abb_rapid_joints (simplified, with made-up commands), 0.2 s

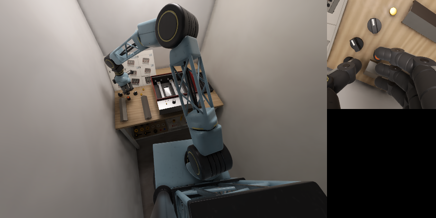R joints -11 45 37 91 -32 56 -155, 658 416 112, 0 -1 -100, -84 -54 1, 24, tips 0 -49 176, 30 -2 169, 0 -2 169, -30 -2 169. Torso joints 497. Base. Camera 10 195 794, 53 -7 -84, -13 -99 0
MoveAbsJ [-10.5,45.1,37.0,90.7,-31.8,55.6,-154.8], v10, fine, tool0;
g_MoveTo 24.4;
Set_thumb [0.0,-49.3,176.0];
Set_index [30.3,-2.0,168.9];
Set_middle [0.0,-1.5,169.0];
Set_ring [-30.3,-2.0,168.7];
Set_torso [496.7];
Set_base [0.0,0.0,0.0];

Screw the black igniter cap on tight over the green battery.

MoveAbsJ [-11.7,48.1,36.3,91.2,-34.4,51.7,-155.4], v300, fine, tool0;
g_MoveTo 23.9;
Set_thumb [0.0,-48.8,176.0];
Set_index [30.3,-2.2,168.3];
Set_middle [0.0,-1.6,169.0];
Set_ring [-30.3,-1.8,168.3];
Set_base [0.2,0.0,0.0];
